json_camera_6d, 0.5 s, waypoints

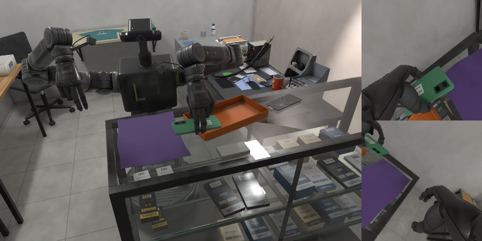R -338 -66 930, 11 83 55, 33 49 -80, 62, tips 15 8 124, 24 83 126, 6 86 125, -10 40 66, -21 39 60. L 51 9 895, 5 84 54, -22 -52 83, 70, tips 15 -4 124, 24 -89 125, 6 -89 125, -10 -43 56, -22 -41 51. Base. Camera 586, -5 -84 -54
{"right": {"position": [-0.338, -0.066, 0.930], "rotation": [0.938, -0.272, 0.216, 0.328, 0.494, -0.805], "gripper": 0.062, "thumb": [0.015, 0.008, 0.124], "index": [0.024, 0.083, 0.126], "middle": [0.006, 0.086, 0.125], "ring": [-0.010, 0.040, 0.066], "little": [-0.021, 0.039, 0.060]}, "left": {"position": [0.051, 0.009, 0.895], "rotation": [-0.975, 0.157, -0.155, -0.215, -0.518, 0.828], "gripper": 0.070, "thumb": [0.015, -0.004, 0.124], "index": [0.024, -0.089, 0.125], "middle": [0.006, -0.089, 0.125], "ring": [-0.010, -0.043, 0.056], "little": [-0.022, -0.041, 0.051]}, "base": [0.000, 0.000, 0.000]}

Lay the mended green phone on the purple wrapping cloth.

{"right": {"position": [-0.352, -0.014, 0.931], "rotation": [0.901, -0.340, 0.267, 0.409, 0.467, -0.784], "gripper": 0.038, "thumb": [0.015, 0.021, 0.124], "index": [0.024, 0.072, 0.126], "middle": [0.007, 0.072, 0.125], "ring": [-0.010, 0.040, 0.066], "little": [-0.021, 0.039, 0.060]}, "left": {"position": [-0.064, 0.004, 0.944], "rotation": [-0.973, 0.163, -0.162, -0.224, -0.518, 0.826], "gripper": 0.055, "thumb": [0.017, -0.028, 0.123], "index": [0.023, -0.077, 0.125], "middle": [0.006, -0.079, 0.124], "ring": [-0.010, -0.043, 0.056], "little": [-0.021, -0.041, 0.052]}, "base": [0.000, 0.000, 0.000]}
